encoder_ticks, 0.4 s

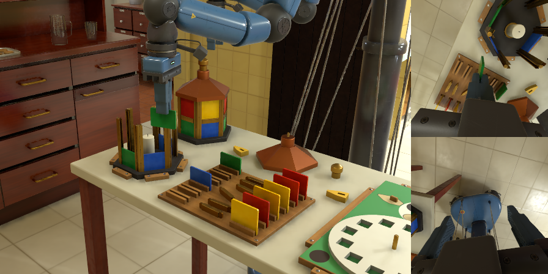R joints -17 7 107 0 -114 17, 449 -105 205, 0 0 -100, 0 -100 0, 94. L joints 52 18 88 0 -107 -56, 366 582 186, 0 1 -100, -7 -100 0, 3. Torso joints 830. Base. Camera -34 1514 526, 28 -88 -38, -95 -31 1
1857,2127,3270,2048,746,2238,94,2639,2257,3053,2044,836,1410,3,830,0,0,2048

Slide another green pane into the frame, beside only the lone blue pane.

1858,2127,3270,2048,746,2238,94,2543,2248,3088,2047,807,1709,0,830,0,0,2048
